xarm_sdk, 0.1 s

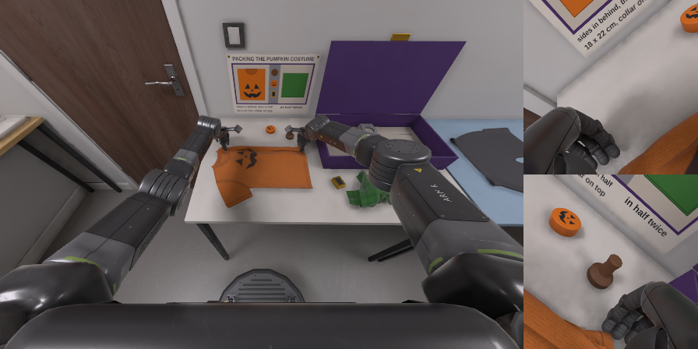R 698 -190 825, 0 0 -100, 100 -1 0, 28, tips 15 25 124, 21 68 125, 4 68 125, -13 69 122, -28 71 109. L 703 175 825, 0 0 -100, -100 0 0, 27, tips 14 -26 124, 21 -68 125, 4 -68 125, -12 -69 122, -28 -71 110. Base. Head 0 52. Camera 76 0 1420, 60 0 -80, 0 -100 0
right.set_servo_cartesian([697.7, -190.3, 825.2, 180.0, 0.1, 89.6])
right.set_gripper_position(247)
right.move_thumb(15.0, 25.3, 124.1)
right.move_index(20.8, 68.1, 125.1)
right.move_middle(4.1, 68.3, 125.0)
right.move_ring(-12.7, 68.9, 121.5)
right.move_little(-27.6, 70.7, 109.4)
left.set_servo_cartesian([703.4, 174.5, 824.7, -179.7, -0.1, -89.8])
left.set_gripper_position(242)
left.move_thumb(14.5, -25.8, 124.3)
left.move_index(21.2, -67.9, 125.0)
left.move_middle(3.9, -68.4, 125.2)
left.move_ring(-12.3, -68.6, 121.7)
left.move_little(-27.8, -70.7, 109.5)
base.move(0.0, 0.0, 0.0)
head.move(-0.1, 51.9)

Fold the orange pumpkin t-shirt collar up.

right.set_servo_cartesian([698.8, -190.6, 825.7, 179.9, 0.1, 89.6])
right.set_gripper_position(286)
right.move_thumb(15.0, 22.9, 124.3)
right.move_index(20.9, 70.3, 125.1)
right.move_middle(4.1, 70.1, 125.0)
right.move_ring(-12.7, 71.2, 121.5)
right.move_little(-27.5, 72.7, 109.4)
left.set_servo_cartesian([704.5, 174.3, 825.2, -179.7, -0.1, -89.8])
left.set_gripper_position(280)
left.move_thumb(14.6, -23.6, 124.2)
left.move_index(21.4, -69.8, 125.0)
left.move_middle(3.9, -70.7, 125.2)
left.move_ring(-12.2, -70.5, 121.7)
left.move_little(-27.8, -72.7, 109.5)
base.move(-0.1, 0.1, 0.0)
head.move(0.0, 51.9)
